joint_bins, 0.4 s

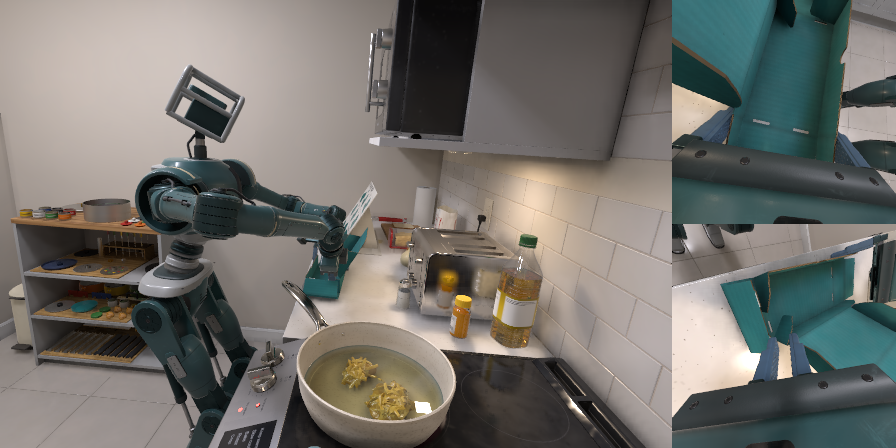R joints 99 48 -109 100 -59 50 -139, 478 -111 77, 4 59 -81, 4 81 59, 16. L joints 54 46 -60 101 -86 69 -48, 456 106 18, 0 -62 -79, -100 1 -1, 110. Torso joints 423. Base. Camera 537 -1083 470, -6 97 -24, 100 7 6

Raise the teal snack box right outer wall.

123 118 125 128 118 116 139 91 128 128 128 128 128 128 128 246 128 128 128 128
